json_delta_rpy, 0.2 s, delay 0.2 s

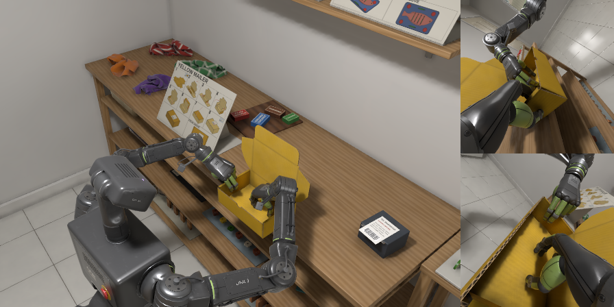R 566 -35 859, 16 2 -99, 2 100 2, 50, tips 15 14 124, 23 80 126, 7 79 125, -10 40 66, -22 39 60. L 541 121 880, 35 -17 -92, -2 98 -19, 5, tips 15 -42 123, 23 -61 124, 7 -63 125, -10 -44 58, -22 -42 51. Base. Camera -303 -823 2022, 53 59 -61, 74 -67 0

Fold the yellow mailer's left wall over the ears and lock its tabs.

{"right": {"grip": 0.54}, "left": {"position": {"x": 0.0, "y": 0.0, "z": -0.6}, "grip": 0.00, "thumb": {"thumb_x": 1.5, "thumb_y": 0.5, "thumb_z": 0.5}, "middle": {"middle_x": -0.3, "middle_y": -1.1, "middle_z": 0.4}}}
